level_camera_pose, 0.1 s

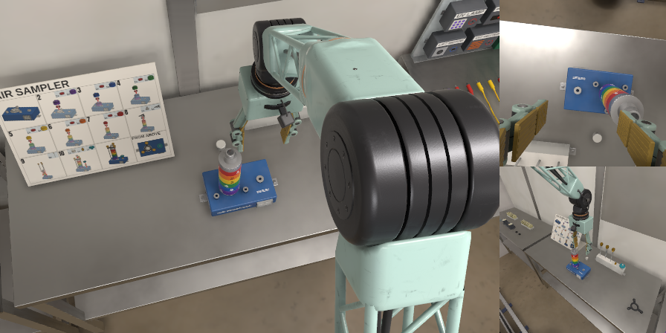R 84 990 531, -1 100 0, -97 -1 -23, 98. Base. Camera 2151, 5 91 42, 100 -5 0
R521747383499600500403499477098 B500500500

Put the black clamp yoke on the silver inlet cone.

R533754386500600500402500478099
